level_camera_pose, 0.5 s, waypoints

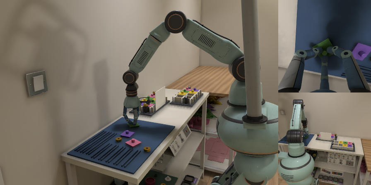R -53 501 1172, 0 100 0, -63 0 -77, 15, tips 0 -16 146, 14 8 147, -13 7 147. Base. Camera 537, -1 28 96, 100 4 0
R487625543500600500437500423015t500500500i500500500m500500500 B500500500

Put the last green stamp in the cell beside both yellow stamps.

R487625543501600500437501423000t500513494i482490489m518490490
